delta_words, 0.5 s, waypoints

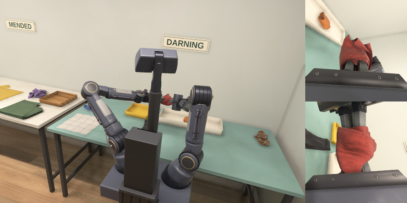R 168 540 1296, -44 25 86, 8 -94 32, 21. L 145 527 1269, 89 21 40, 30 -93 -19, 10. Base. Camera 861, 3 40 92, 100 -8 0

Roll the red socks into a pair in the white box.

R right 1 away 1 tipaway 0 close 3 L right 1 away 1 tipaway 0 open 2 B500500500
